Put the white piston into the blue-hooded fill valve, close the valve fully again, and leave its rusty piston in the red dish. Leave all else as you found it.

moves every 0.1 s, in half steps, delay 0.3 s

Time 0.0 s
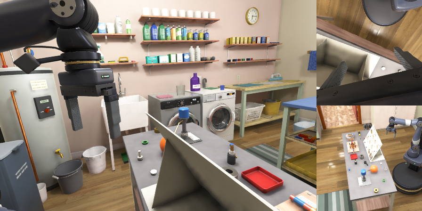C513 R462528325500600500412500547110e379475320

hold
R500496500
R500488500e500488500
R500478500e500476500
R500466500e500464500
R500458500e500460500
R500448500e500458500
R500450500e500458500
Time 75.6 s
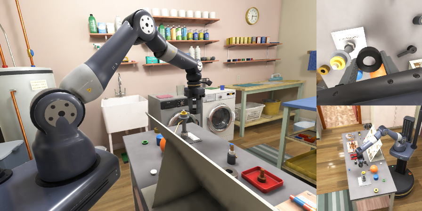C513 R542553444500600500548500412051e484461392

R471504549502486500500
R485504522502492500500
R493500507
hold
hold
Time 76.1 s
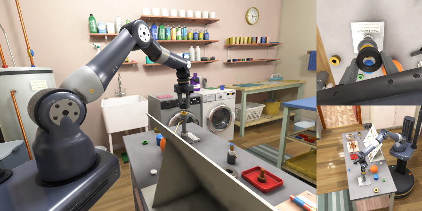C513 R532551461500600500559500419051e480465401

R501506496
R501516496
R501526496
R500530498
R500532498
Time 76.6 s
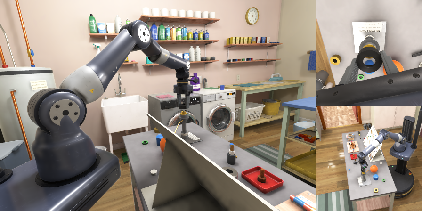C513 R532552461500600500559500419051e479465401

R498532498
R498526498
R498518498
R498508498
hold
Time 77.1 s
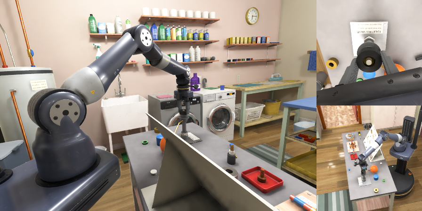C513 R532561461500600500559500419051e481469403

hold
R498502498500546500500
R498502498500592500500
R498502498500610500500
R498502498500612500500
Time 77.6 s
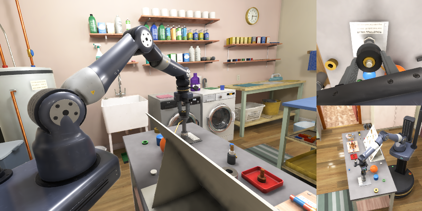C513 R532562462500600500556500417051e481469403

R498502498500612500500
R498502498500614500500
R498502498500614500500
R498502498500612500500
R498502498500612500500
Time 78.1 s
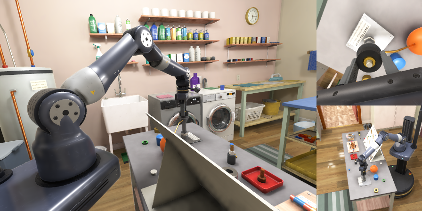C513 R532562462500600500459501409051e481469403

R498502498500614500500
R499502496500614500500
R499502496500614500500
R499502496500612502500
R499502496500614502500
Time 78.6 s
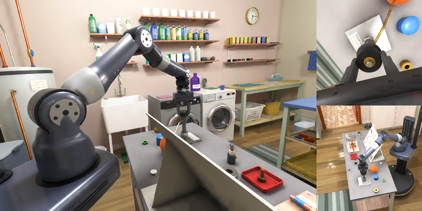C513 R532562462501600500400501490051e481469403

R499502496500614500500
R498502498500614500500
R498502498500614500500
R498502498500614500500
R499502496500614500500
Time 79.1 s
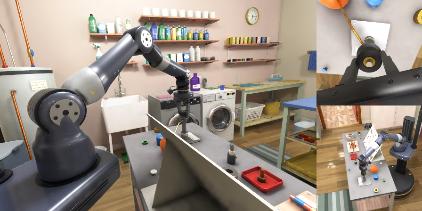C513 R532562462501600500441500580051e481470403

R499502496500614500500
R499502496500612500500
R499502496500614500500
R498502498500614500500
R498502498500614500500
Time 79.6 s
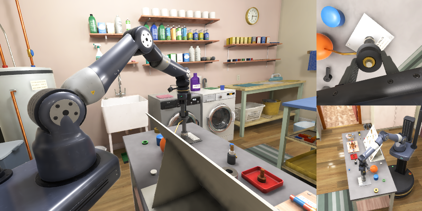C513 R532562462500600500540500592051e481470404

R498502498500614500500
R498502498500612500500
R498502498500612500500
R498502498500606500500
R498502498500566500500
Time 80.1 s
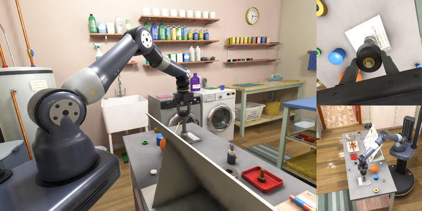C513 R532562461500600500599500511051e481470404

R498502498500526500500
hold
hold
R498502498500500500510
hold
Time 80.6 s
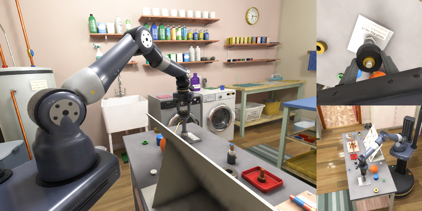C513 R532562461500600500588500452051e481470404

hold
hold
R500498498500492500500
R500496498500454500500
R500498498500412500500
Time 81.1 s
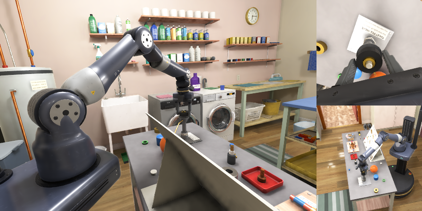C513 R532563461500600500588500452061e481470404

R498498498500392500500
R498498498500390500500
R498498498502388500500
R500498498502386500500
R500498498500388500500
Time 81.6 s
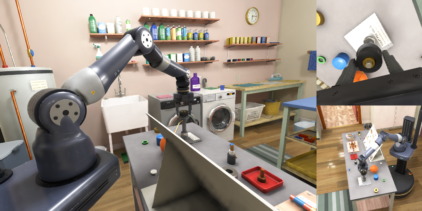C513 R532563461500600500599500514061e481470404

R500498498500390500500
R498498498500388500500
R498498498500388500500
R498498500500388500500
R498498500500388500500
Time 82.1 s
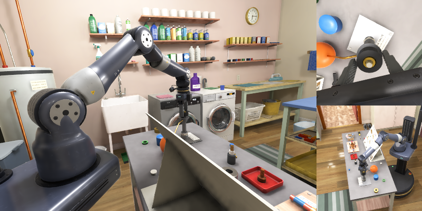C513 R532563461500600500537500593061e481470404

R500498498500388500500
R500498498500388500500
R500498498500388500500
R498498498500388500500
R498498498500390500500
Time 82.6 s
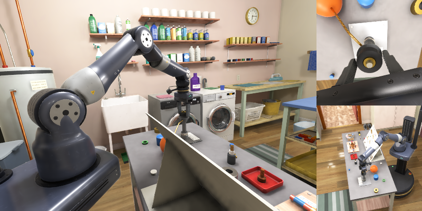C513 R532562461500600500439500579061e481470404

R498498498500388500500
R500498498500388500500
R500498498500388500500
R498498498500388500500
R498498498500388500500
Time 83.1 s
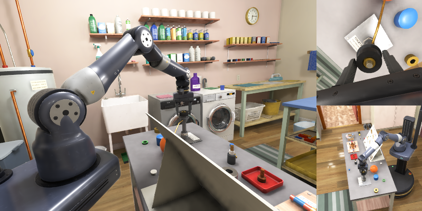C513 R532562461500600500401500486061e481469403

R498498500500388500500
R500498500500388500500
R500498498500388500500
R498498498500390500500
R498498498500390500500
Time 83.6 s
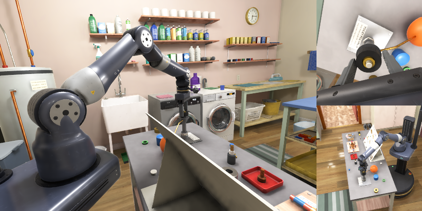C513 R532562461500600500462500407061e481470403

R500498498500394500500
R500498498502434500500
hold
R498500498500498500500
R498500498500500500460
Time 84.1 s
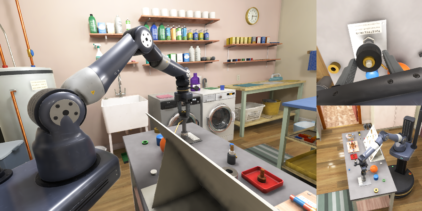C513 R532562461500600500556500417061e481470404

R498498498500500500460
R500496498500500500460
R500496498500500500490
R500496498500508500490
R500496498500546500490
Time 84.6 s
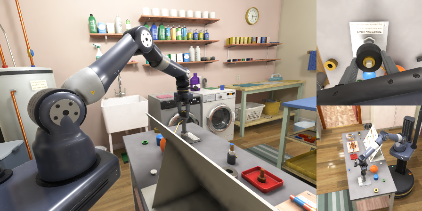C513 R532562461500600500559500419051e481469403

R500498498500588500500
R500498498500610500500
R500498498500612500500
R501498496498610500500
R501498496498612500500
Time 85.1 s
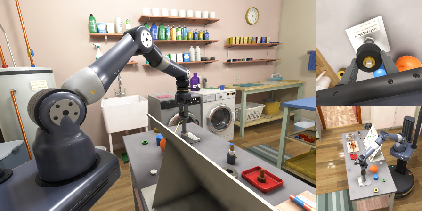C513 R532562462500600500519500402051e481469403

R501498496500612500500
R501498496500612500500
R501498494498612500500
R501498494500612500500
R499498494500614500500
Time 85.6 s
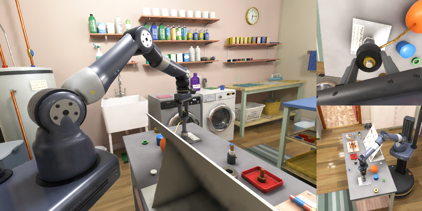C513 R532563462500600500425501434051e481469403

R499498494500612500500
R499498494500612500500
R499498494500614502500
R499498494500612502500
R497498495500612500500
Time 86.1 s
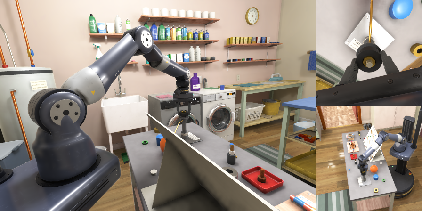C513 R532563462501600500405500531051e481470404

R497498495500612500500
R497498495500612500500
R497498495500614500500
R497498495500612500500
R497498495500614500500
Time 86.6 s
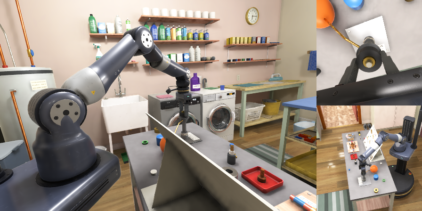C513 R532563462500600500479500598051e481470404

R496498497500614500500
R496498497500612500500
R496498497500612500500
R498498498500610500500
R498498498500610500500
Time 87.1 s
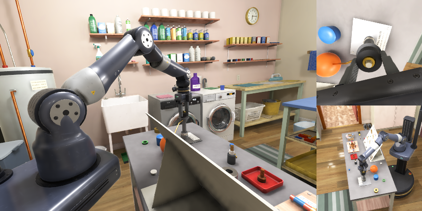C513 R532563461500600500575500567051e481470404

R498498498500612498500
R498498498500606498500
R498498498500564500500
R500496498500522500500
hold
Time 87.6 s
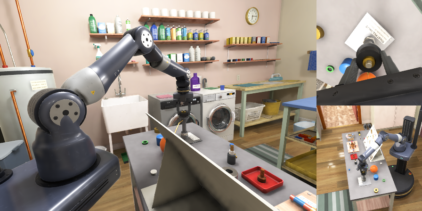C513 R532563461500600500595500469051e481470403

hold
R500496498500500500510
hold
hold
hold
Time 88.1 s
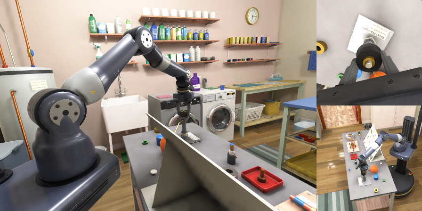C513 R532563461500600500588500452051e481470403

R498500498500492500500
R498500498500454500500
R498500500500412500500
R498498500500392500500
R498498498500388500500
